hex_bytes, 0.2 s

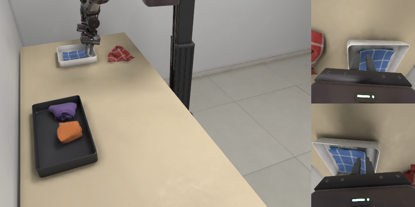R -469 743 1678, -13 94 -32, 89 25 38, 14. L -420 744 1537, -28 96 3, -91 -25 -34, 17. Base. Camera 803, 0 60 80, 100 0 0

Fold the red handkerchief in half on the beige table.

7D97EE75A76180D823DEA7E480E7688A17EB7E6D89800800800
